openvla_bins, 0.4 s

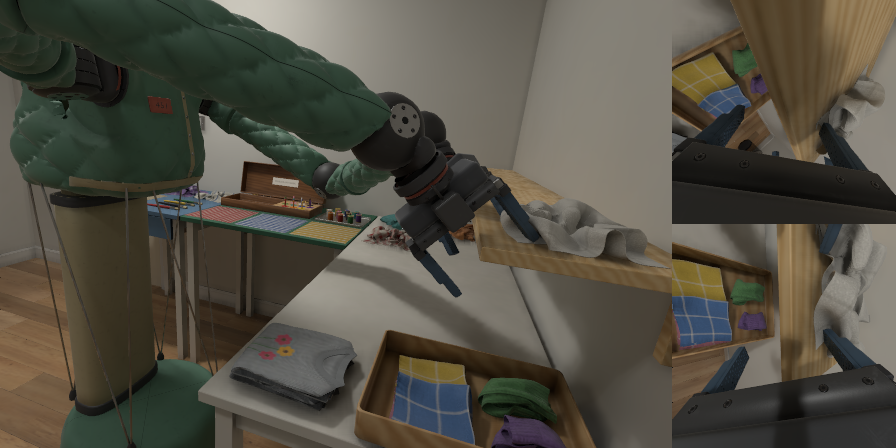R 194 45 454, 66 73 20, 75 -63 -19, 105. L 230 13 585, 34 86 -39, 48 -51 -71, 105. Base. Camera 1213, 8 -96 -25

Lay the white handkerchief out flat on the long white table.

117 126 131 128 129 129 242 121 125 135 129 119 125 242 128 128 128
